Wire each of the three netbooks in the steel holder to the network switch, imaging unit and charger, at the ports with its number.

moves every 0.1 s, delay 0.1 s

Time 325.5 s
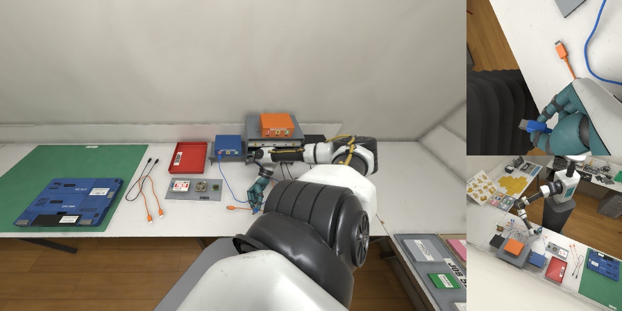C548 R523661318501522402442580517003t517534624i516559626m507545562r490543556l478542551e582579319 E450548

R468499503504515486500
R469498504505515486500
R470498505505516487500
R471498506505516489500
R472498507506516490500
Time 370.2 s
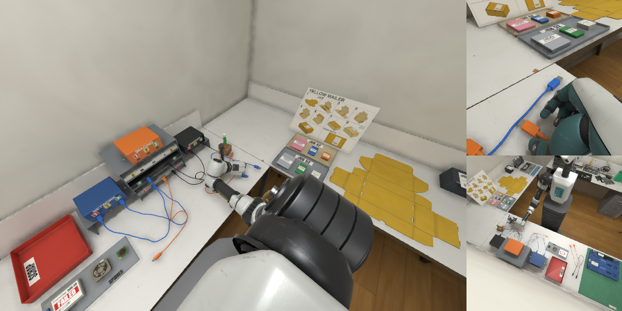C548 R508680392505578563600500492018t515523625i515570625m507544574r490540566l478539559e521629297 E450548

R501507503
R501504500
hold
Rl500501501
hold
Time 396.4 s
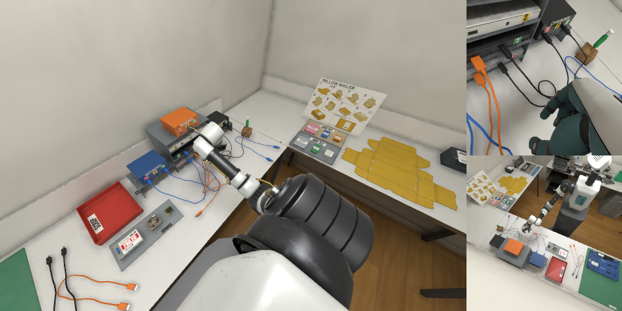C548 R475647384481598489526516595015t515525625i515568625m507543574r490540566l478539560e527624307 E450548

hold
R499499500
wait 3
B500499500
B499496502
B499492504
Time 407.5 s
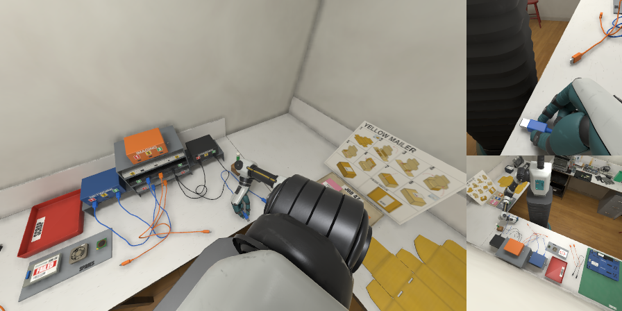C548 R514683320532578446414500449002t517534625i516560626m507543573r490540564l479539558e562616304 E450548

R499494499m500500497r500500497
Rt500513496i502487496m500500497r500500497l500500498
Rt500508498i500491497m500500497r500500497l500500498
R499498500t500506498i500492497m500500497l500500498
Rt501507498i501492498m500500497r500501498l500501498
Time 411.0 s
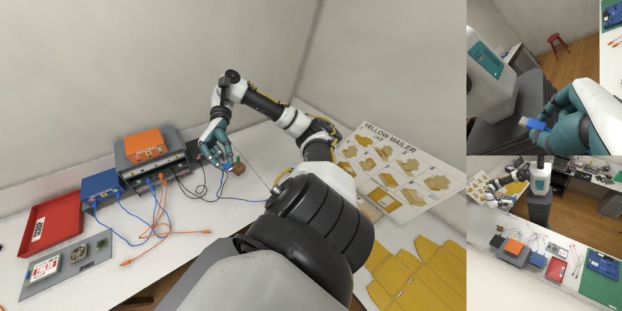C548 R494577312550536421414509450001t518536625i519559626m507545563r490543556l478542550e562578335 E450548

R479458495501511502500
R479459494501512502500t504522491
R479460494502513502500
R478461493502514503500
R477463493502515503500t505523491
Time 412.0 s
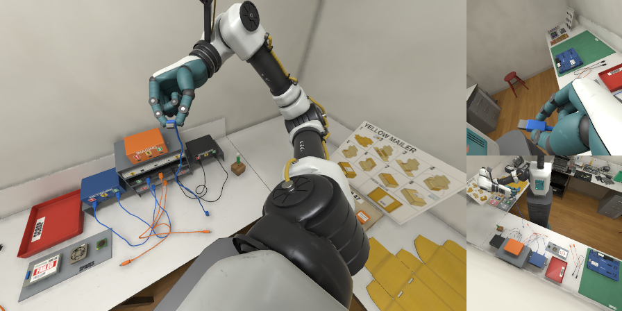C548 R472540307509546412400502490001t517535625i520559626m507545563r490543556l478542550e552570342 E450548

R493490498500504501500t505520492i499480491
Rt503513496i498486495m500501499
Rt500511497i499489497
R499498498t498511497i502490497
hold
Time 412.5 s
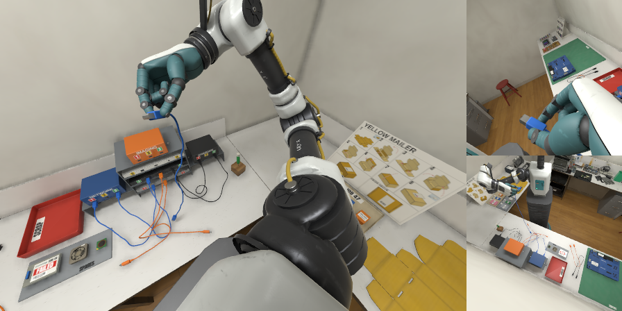C548 R469536307503546411400500497002t521535625i516559626m507545562r490543556l478542550e549570343 E450548

hold
hold
R499499499
hold
hold
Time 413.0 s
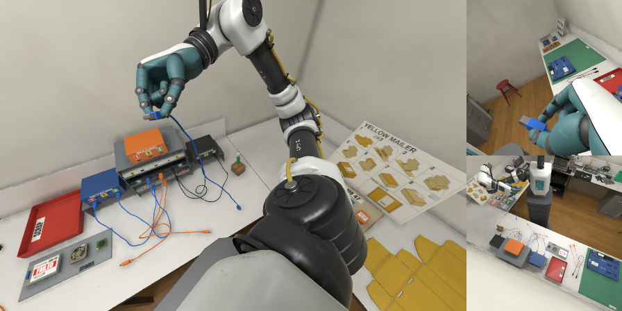C548 R469536307503546411400500497003t519535625i516560626m507545562r490543556l478542550e549570343 E450548

Rt498511496i501488496m500500501
hold
hold
hold
B500502500
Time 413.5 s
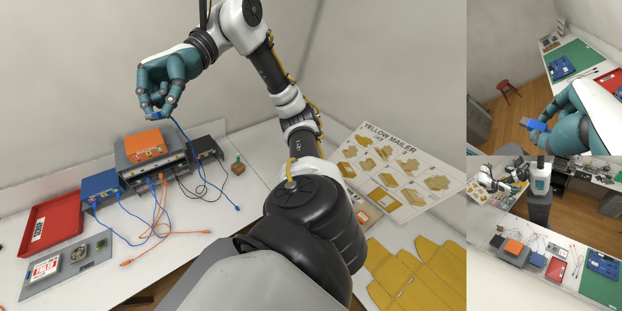C548 R469536307503546411400500497003t518535625i516560626m507545563r490543556l478542550e549570343 E450548

B501507499
B503514498
B505522496
B506529495
B507537494
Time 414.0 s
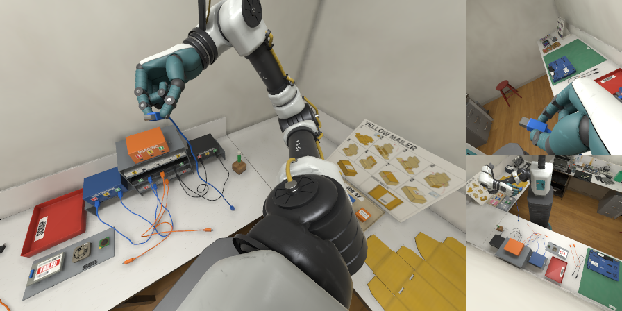C549 R468536306503546411400500497003t518535625i516560626m507545563r490543556l478542550e547571342 E450548

B509543493
B510549492
B512555490
B512560490
B514564489
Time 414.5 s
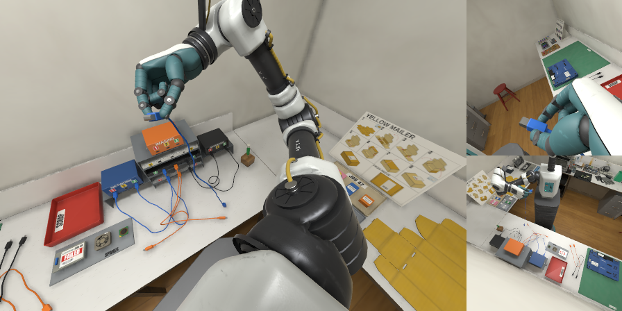C548 R468536306503546411400500497003t518535625i516560626m507545563r490543556l478542550e548570343 E450548

B514568489
B515570488
B515573488
Rt499511497i502488496 B516573488
B516574488
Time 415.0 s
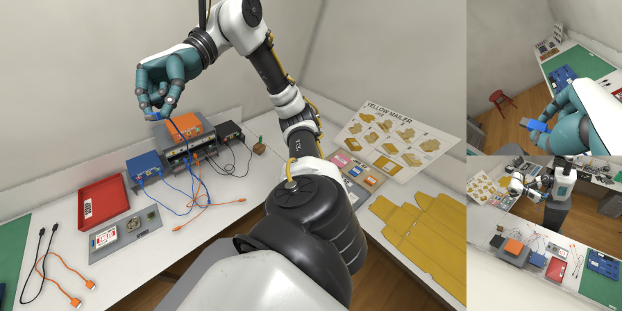C548 R469536306503546411400500497003t517535625i516560626m507545563r490543556l478542550e549570343 E450548

B516574487
B515574487
B515571488
B514568489
B513565490
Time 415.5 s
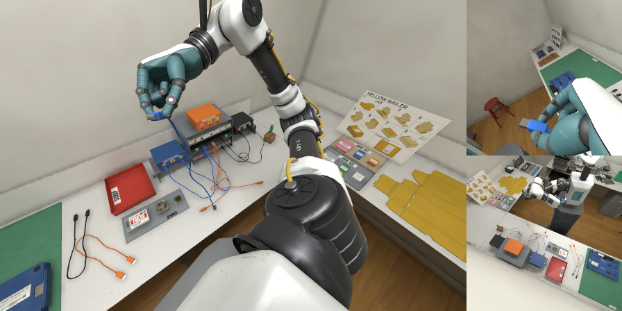C548 R469536307503546411400500497003t516534625i516559626m507545563r490543556l478542550e550570343 E450548

B512561490
B512556490
B511550491
B509544493
B507538494
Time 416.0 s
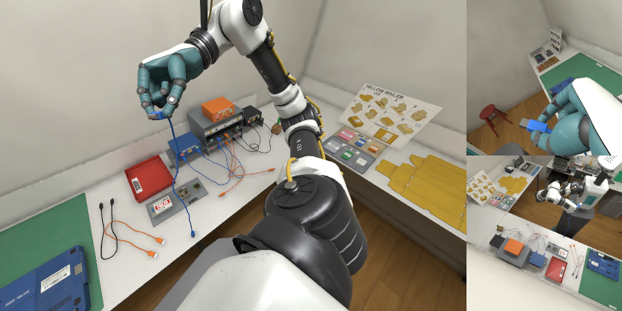C548 R469536307503546411400500497003t516534625i516559626m507545563r490543556l478542550e550570344 E450548

B506531495
B505524496
B503515497
B502508498
hold
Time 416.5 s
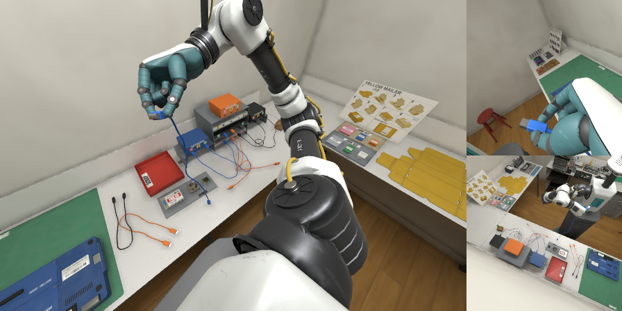C548 R469536307503546411400501497003t516534625i516559626m507545563r490543556l478542550e551570344 E450548

hold
hold
hold
hold
hold
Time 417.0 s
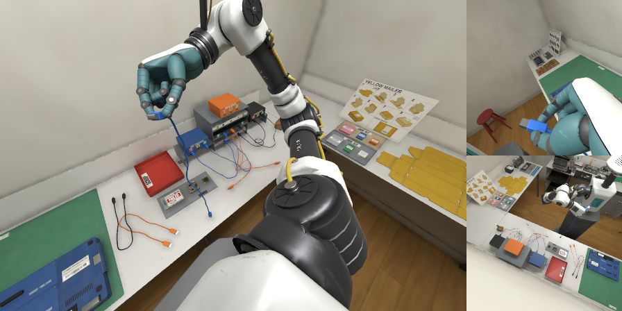C548 R469536307503546411400500497003t516534625i516559626m507545563r490543556l478542550e549570343 E450548

hold
hold
hold
hold
hold
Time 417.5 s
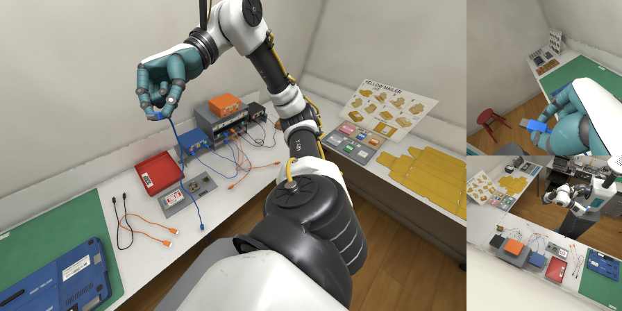C548 R469536307503546411400500497003t516534625i516559626m507545563r490543556l478542550e549570343 E450548

Rt502511497
hold
hold
hold
hold
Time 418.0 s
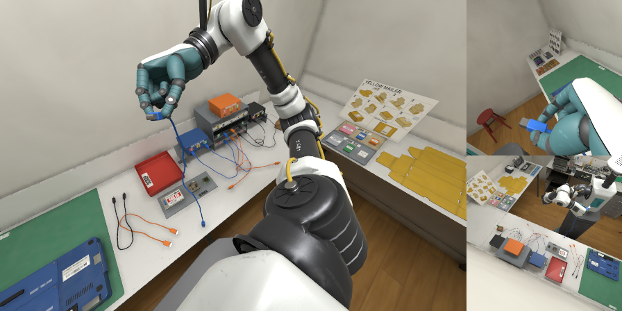C548 R469536307503546411400500497003t517534625i516559626m507545563r490543556l478542550e549570343 E450548

hold
hold
hold
hold
hold
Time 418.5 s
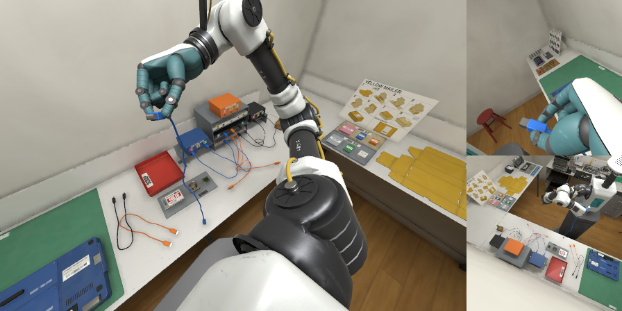C548 R469536307503546411400500497003t517534625i516559626m507545563r490543556l478542550e549570343 E450548

hold
hold
hold
hold
hold
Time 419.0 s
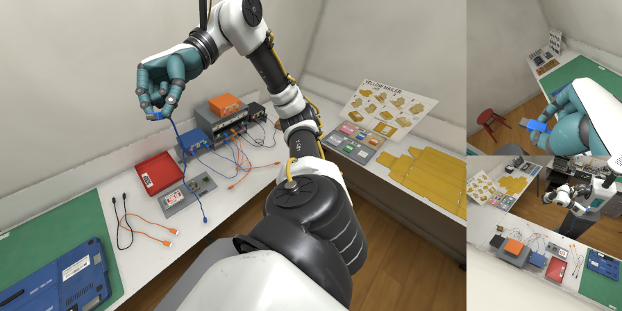C548 R469536307503546411400500497003t517534625i516559626m507545563r490543556l478542550e549570343 E450548

hold
hold
Rt500511497
hold
hold
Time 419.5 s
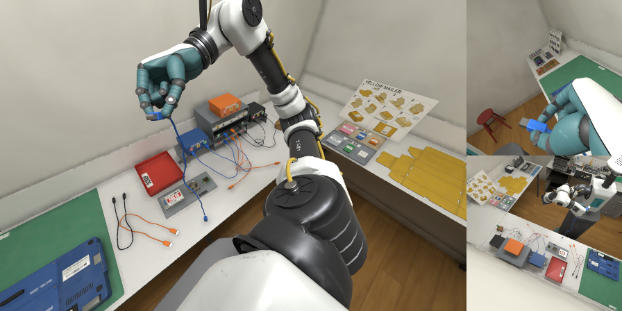C548 R469536307503546411400500497003t517534625i516559626m507545563r490543556l478542550e549570343 E450548

hold
hold
hold
hold
hold
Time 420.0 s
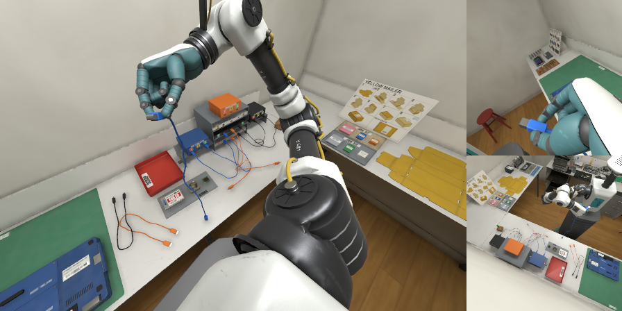C548 R469536307503546411400500497003t517534625i516559626m507545563r490543556l478542550e549570343 E450548

hold
hold
hold
hold
hold
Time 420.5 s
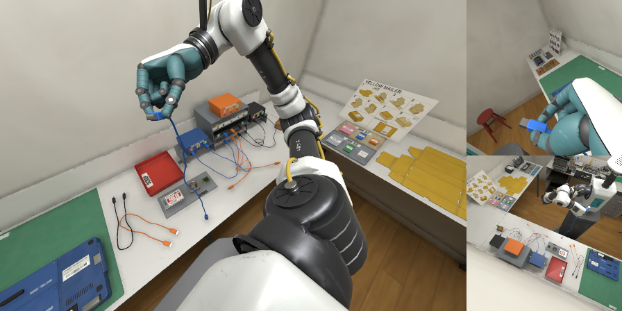C548 R469536307503546411400500497003t517534625i516559626m507545563r490543556l478542550e549570343 E450548

hold
hold
hold
hold
hold
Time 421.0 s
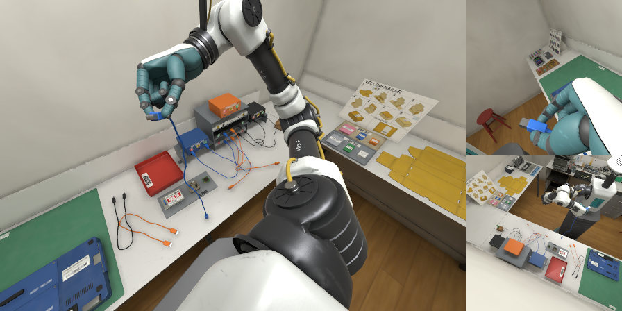C548 R469536307503546411400500497003t517534625i516559626m507545563r490543556l478542550e549570343 E450548

hold
hold
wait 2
R495506498501502497500
R492515497503504494500
R490526498505506491500
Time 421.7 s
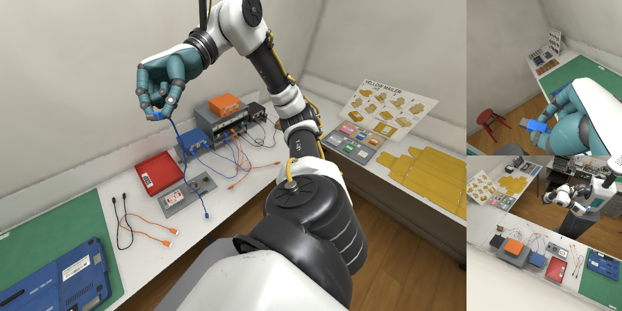C548 R468537307503546411400502498003t517534625i516559626m507545563r490543556l478542550e549571343 E450548

R490532500506508488500
R493535503506509486500
R496534506507509486500t500513496i502485495
R501532510507509486500t501515495i503483493
R504531512507509485500t501518494i503481492
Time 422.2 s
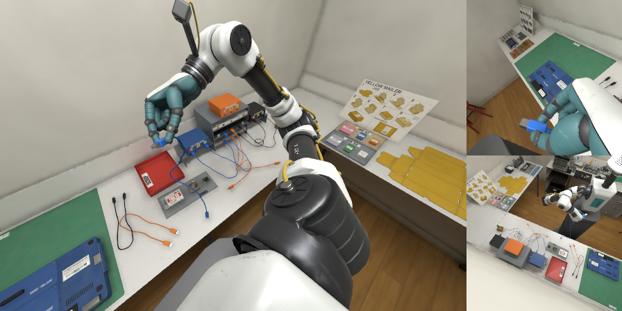C548 R465553308502554416403522512003t516534625i516559626m507545563r490543556l478542550e549575342 E450548

R507529514507509485500t501516495i503484494
R509528515507509485500t501518494i503482493
R510527516507509485500t502521493i504480492
R511527517506509486500t502523491i504478490
R511528517505509486500t502524491i503477490
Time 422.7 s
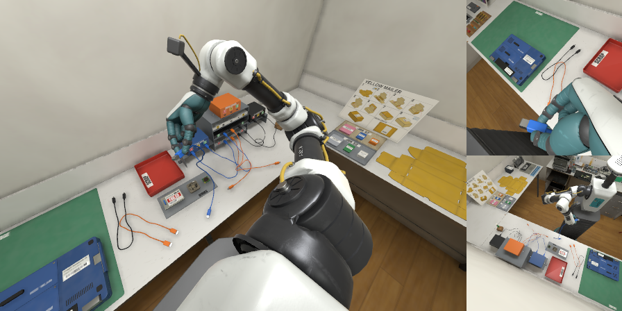C548 R469569316504562422415543530003t516534625i517558625m507545563r490543556l478542550e555575340 E450548

R511529517505510486500t502520493i500480491
R509531516505511486500t505522492i500478490
R508533516505512487500t506523491i501477489
R506536515505512488500
R505537513505513489500i504478490
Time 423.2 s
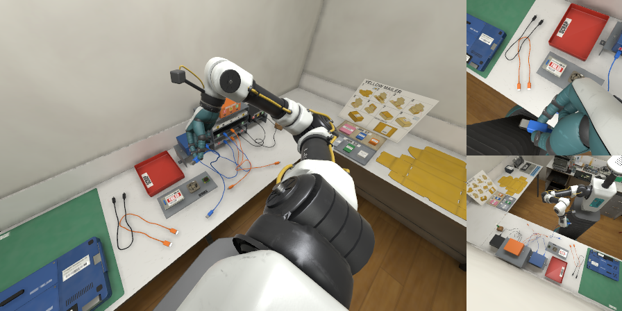C548 R475588326505567426437560550003t516534625i516558625m507546563r490543556l478542550e562576336 E450548

R504540512505514490500
R504541512506515491500
R503542512506515492500
R503542512507516494500
R504541512507516495500
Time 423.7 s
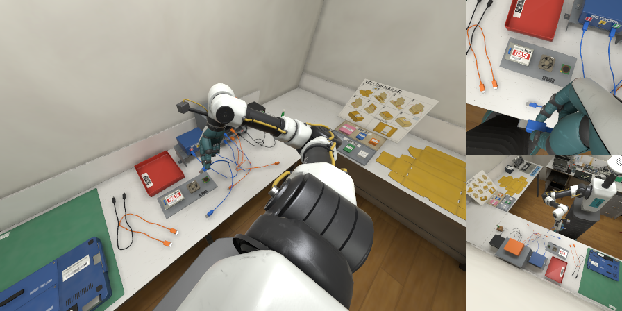C548 R478607333499572431460563567002t516535625i519558625m507546563r490543556l478542550e563584332 E450548

R505539511508516497500
R505537512508516498500t505523491i501477489
R506534513509516499500
R507532514509516499500
R507530515509516500500
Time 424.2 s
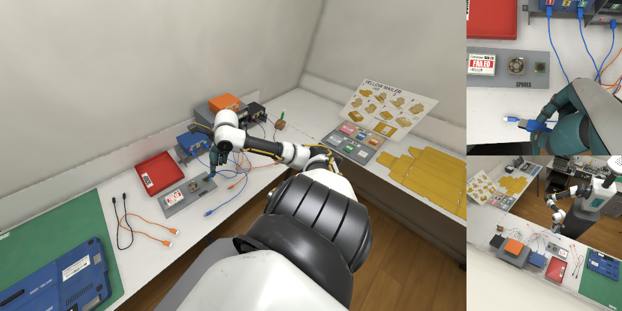C548 R480628340485581443484555582003t518534625i518558625m507546563r490543556l478542550e567595323 E450548

R507528517509516501500i503478490
R508526519510515501500
R507522521510515501500
R506519523511515502500t500524491i504479491
R505517525511515502500
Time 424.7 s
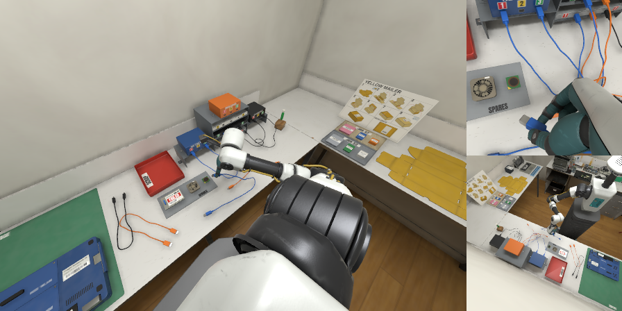C548 R484642350471588463508541591002t521534625i516558625m507546563r490543556l478542550e568607310 E450548

R503515526512514503500
R498512528511514503500
R495510530511514503500t498523491
R490508531511515503500
R486507531511515503500
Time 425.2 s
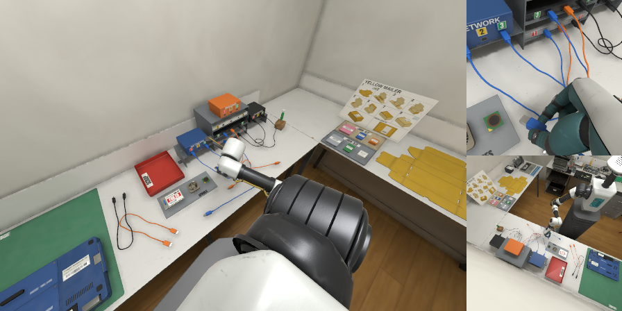C548 R485650366460591488529525592002t520534625i516558625m507546563r490543556l478542550e561618300 E450548

R481506530510516503500
R477505529509516503500
R474505527509516503500
R472505525509516503500
R471507523509516503500
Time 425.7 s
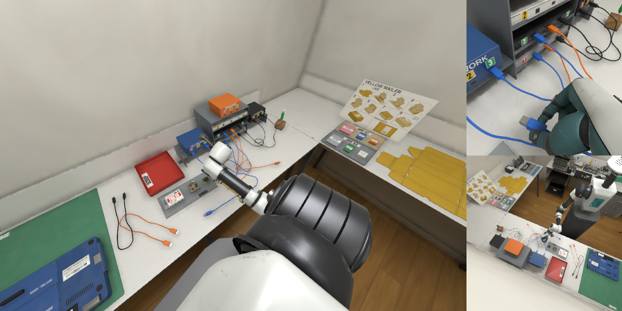C548 R476654382456588515553512584002t519535625i516558625m507546563r490543556l478542550e537629295 E450548

R471507522509516502500
R472508521508516502500
R472509521508516502500
R477508518507513502500t498523491i504477490
R483506515506510501500
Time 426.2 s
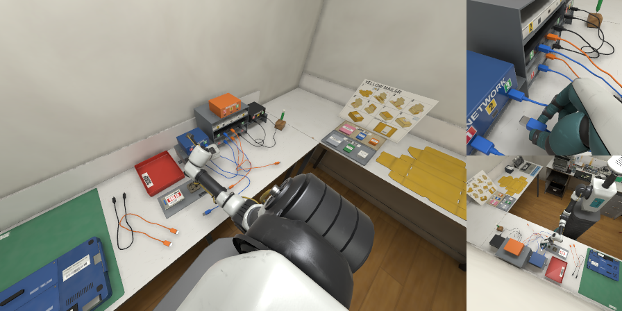C548 R462659395460583539574504567002t519535625i516558625m507546563r490543556l478542550e512628295 E450548

R489503510505508501500t498520493i503480492
R493501506503505501500t500513496i500486495m500500499
R496499502t503510497i500488496
hold
R500498499i502488496
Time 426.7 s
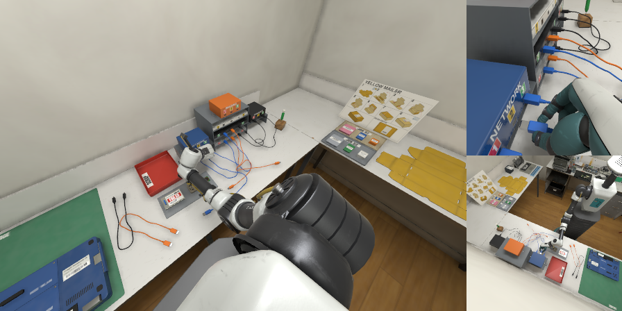C548 R457661400464580549581501558003t515534625i516559626m507546562r490543556l478542550e502625298 E450548

Ri502489496
hold
hold
R501498499
hold
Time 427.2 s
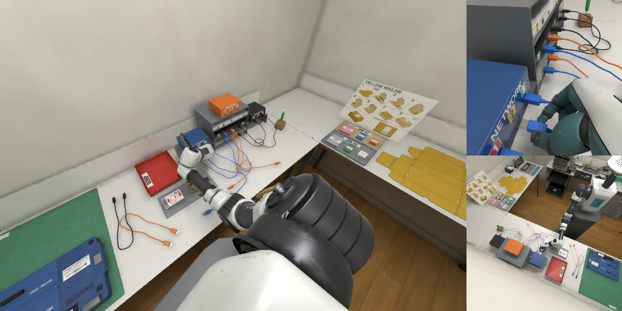C548 R457661400464580549581501558003t516534625i516559625m507546562r490543556l478542550e502625298 E450548

R501498498
hold
hold
R500498499
R500498500501499499500
R499497501502497499500
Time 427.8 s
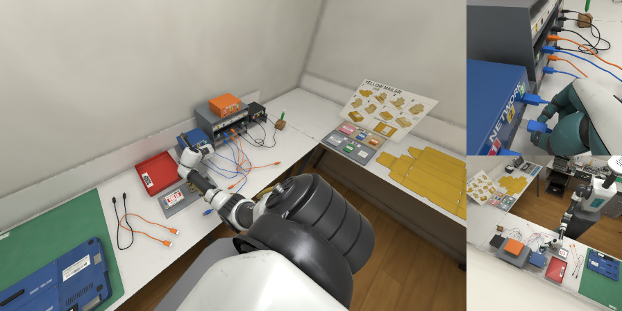C548 R457661400464580549581501558003t516534625i516559625m507546562r490543556l478542550e502625298 E450548

R497497502502497499500
R497498503
R496498503
R497498503
R497497502t502512496i501489496m500500501
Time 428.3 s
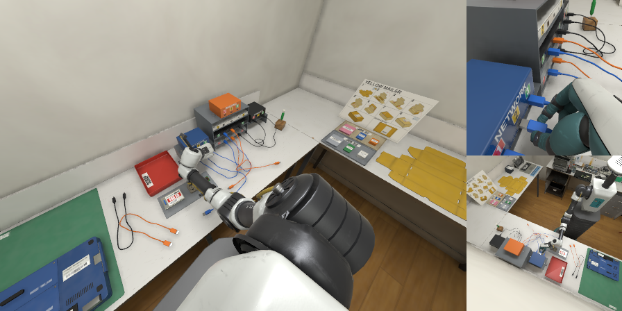C548 R456661402464579549579499561003t516534625i516559625m507546562r490543556l478542550e502624299 E450548

R498498502
R499498501501501500500
hold
R499498500t503514496i502487495
Rt503512497i502489496
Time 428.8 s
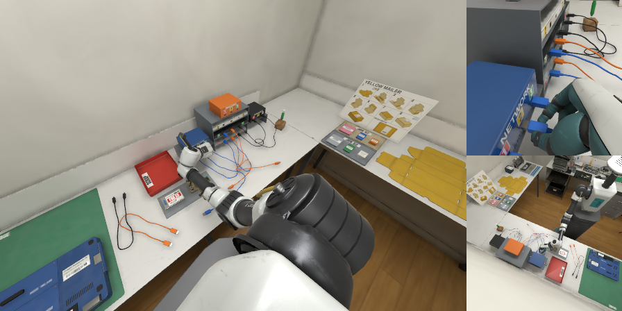C548 R455661403464579550580498560003t516534625i516559625m507545563r490543556l478542550e501624300 E450548

Ri502488496
R498498499500503501500t504521492i503480492m500499501r500499501l501500501
R496498500502507502500t506532486i506470485
R494499500503510502500t507540479i508463478
R493499501504511502500t508542476i510460474r500500499
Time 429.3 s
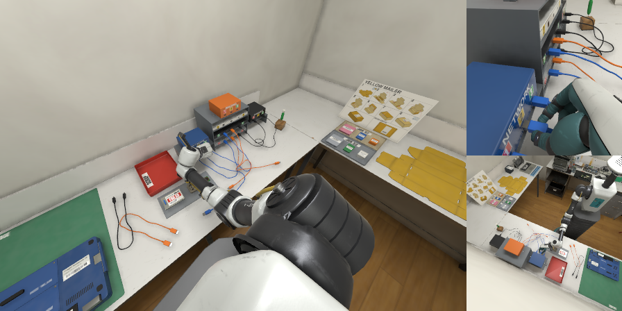C548 R454661404466578553583499555002t516535625i516558625m507545564r490542557l478542551e497622301 E450548

R493498502504510502500t508544474i510459472m499501499
R494498502504508502500i510458472
R494498504504506502500t509542476
R493498505504504502500
R493498506504503502500t510539477i511455470
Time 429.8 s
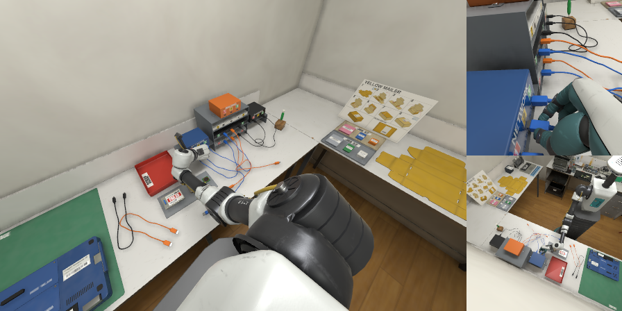C548 R452662404472574561590498543000t514539623i515561625m506545563r490543556l478542551e492619303 E450548

R493498506503503502500
R493498506503502502500t511536479i511453470
R494498505502500501500
R496498504
Rt513534480i512451469r499501499
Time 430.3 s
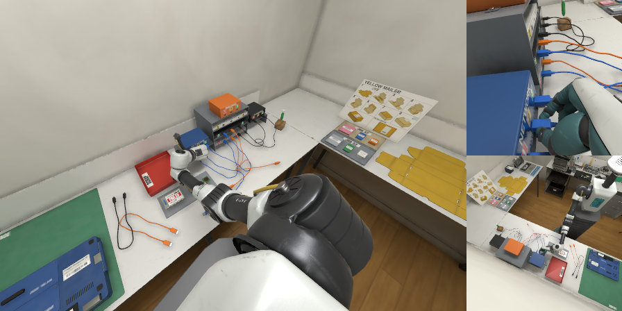C548 R451662406474571566592498539000t512542622i515564625m506545563r490543556l478542551e489617304 E450548

hold
R497498504499497500500t513529484i510457476
R500497504497492498500t512526487i509460480
R502497504495487497500t512524489i508462482
R503497504495485497500t511522490i507464484
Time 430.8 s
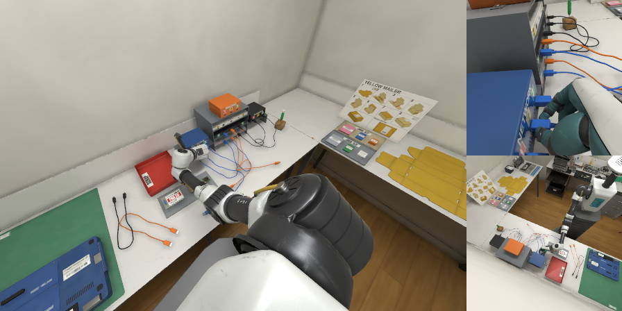C548 R452662406470573561589498545000t514540623i515563625m506545563r489543556l478542551e491619303 E450548

R503496502496488498500i507467485
R503497499
R502497497i506471486
hold
R501497498500500500500
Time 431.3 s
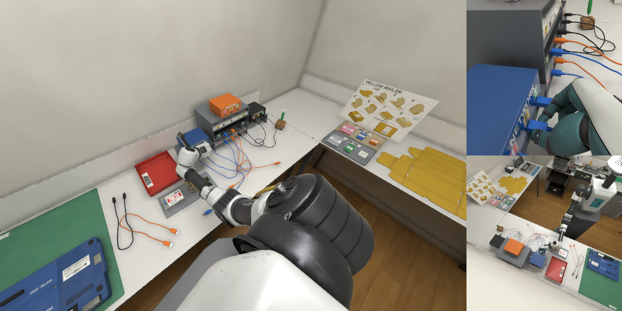C548 R454662404465577553582499557001t517536624i516560625m506545562r489543556l478542551e498622301 E450548

Rt507525489i506472487
R501497498500500500500
hold
Rt503513496i502486495
R500497499t500501500i500501500
R499497500t500498500i500502500
Rt501497500i500504500
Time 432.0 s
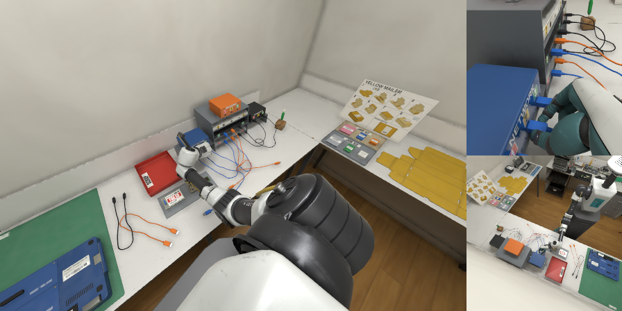C548 R454661405465577553582499557003t517535625i516560625m506545562r489543556l478542551e498622301 E450548

R501496498t500490499i499509499m500500502r500499502l500499502
R502494496i499509500m500498507r501496503l500498504
R505490492t499494500i500504500m500499504r500499505l500499503
R507484488t499499500m500499506r500499503l501499505
R508483484500497500500i500498500m500500505r500501505
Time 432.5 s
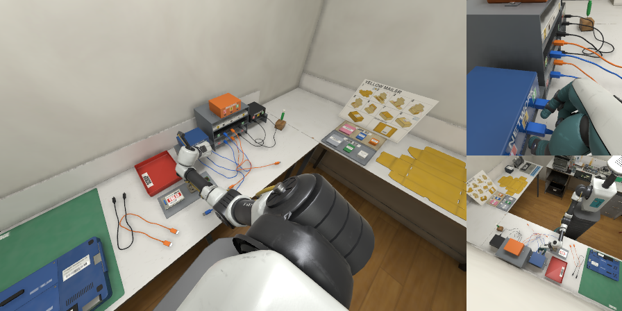C548 R455659403465577553582499557017t516524624i515570625m506544568r490541560l478540555e500624299 E450548

R507484482500493500500m500500505l501499504
R507491479500488500500t499500500l500500502
R507498477500484501500m500500502r500500502
R508504476500481501500
R509505476500481500500r500499501
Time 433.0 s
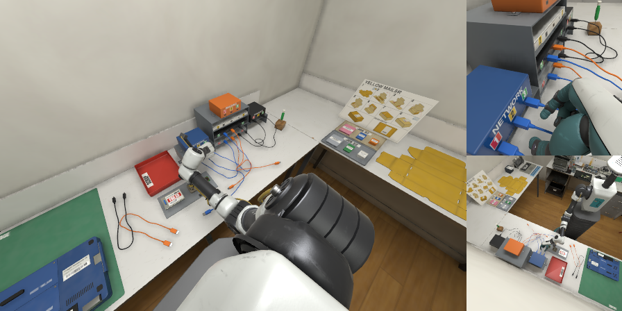C548 R458654395457577547573499569016t515525624i515569625m506543573r490541564l478539559e510629293 E450548

R510505476500481500500r500499501
R510505475500481500500
R511505473500480500500
R511504471499480500500
R511505469499480500500
